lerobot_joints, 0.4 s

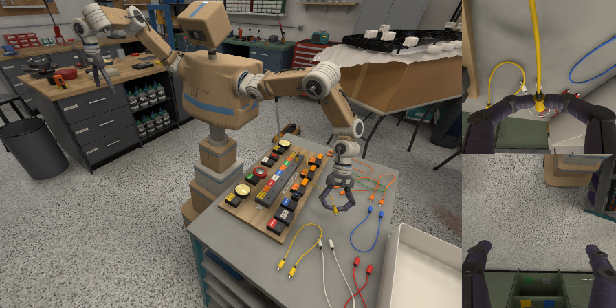R joints 147 10 -146 66 -85 64 31, 430 -291 1222, 2 0 -100, 0 100 0, 126, tips 0 -74 146, 0 74 147. L joints 151 60 102 90 42 5 48, 183 744 921, 43 22 -88, -45 89 0, 8, tips 0 13 129, 0 -11 130. Torso joints 526. Base. Camera 802 744 1551, -62 -50 -60, -63 78 0
{"right_j1.pos": 146.9, "right_j2.pos": 9.9, "right_j3.pos": -145.6, "right_j4.pos": 66.1, "right_j5.pos": -84.9, "right_j6.pos": 63.6, "right_j7.pos": 30.7, "right_grip.pos": 100, "right_thumb_x.pos": 0.0, "right_thumb_y.pos": -74.4, "right_thumb_z.pos": 146.1, "right_index_x.pos": 0.0, "right_index_y.pos": 73.7, "right_index_z.pos": 146.7, "left_j1.pos": 151.2, "left_j2.pos": 60.2, "left_j3.pos": 101.8, "left_j4.pos": 89.5, "left_j5.pos": 42.2, "left_j6.pos": 4.9, "left_j7.pos": 48.5, "left_grip.pos": 6, "left_thumb_x.pos": 0.0, "left_thumb_y.pos": 13.0, "left_thumb_z.pos": 129.1, "left_index_x.pos": 0.0, "left_index_y.pos": -11.5, "left_index_z.pos": 129.9, "t1.pos": 525.7, "forward.pos": 0.0, "left.pos": 0.0, "turn_left.pos": 0.0}

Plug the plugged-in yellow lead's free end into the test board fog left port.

{"right_j1.pos": 146.9, "right_j2.pos": 10.1, "right_j3.pos": -145.3, "right_j4.pos": 66.3, "right_j5.pos": -84.9, "right_j6.pos": 63.3, "right_j7.pos": 31.0, "right_grip.pos": 100, "right_thumb_x.pos": 0.0, "right_thumb_y.pos": -74.4, "right_thumb_z.pos": 146.1, "right_index_x.pos": 0.0, "right_index_y.pos": 73.6, "right_index_z.pos": 146.7, "left_j1.pos": 150.9, "left_j2.pos": 57.3, "left_j3.pos": 99.2, "left_j4.pos": 90.4, "left_j5.pos": 45.3, "left_j6.pos": 6.0, "left_j7.pos": 50.3, "left_grip.pos": 0, "left_thumb_x.pos": 0.0, "left_thumb_y.pos": 0.9, "left_thumb_z.pos": 122.1, "left_index_x.pos": 0.0, "left_index_y.pos": 8.5, "left_index_z.pos": 116.9, "t1.pos": 526.4, "forward.pos": 0.2, "left.pos": 0.1, "turn_left.pos": 0.0}
